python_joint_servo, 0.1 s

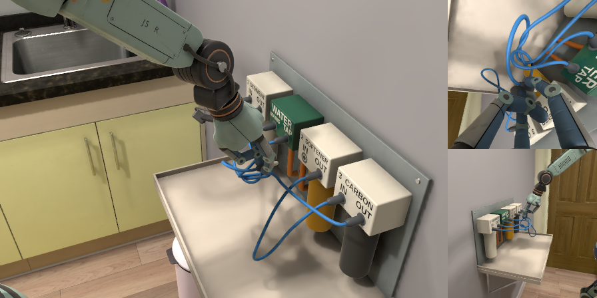R joints -18 10 113 -15 27 23, 497 143 1054, 40 5 -91, 91 11 41, 21, tips 0 29 102, 13 6 150, -12 5 149. Torso joints 285. Camera 270 -487 1564, 20 79 -58, 97 -26 -2
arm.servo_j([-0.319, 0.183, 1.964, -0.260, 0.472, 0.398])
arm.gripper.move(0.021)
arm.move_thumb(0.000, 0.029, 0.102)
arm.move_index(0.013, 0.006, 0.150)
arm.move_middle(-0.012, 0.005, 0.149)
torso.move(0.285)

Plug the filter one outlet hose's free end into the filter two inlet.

arm.servo_j([-0.303, 0.246, 1.879, -0.243, 0.484, 0.366])
arm.gripper.move(0.006)
arm.move_thumb(0.000, 0.028, 0.102)
arm.move_index(-0.003, 0.004, 0.143)
arm.move_middle(0.003, 0.004, 0.142)
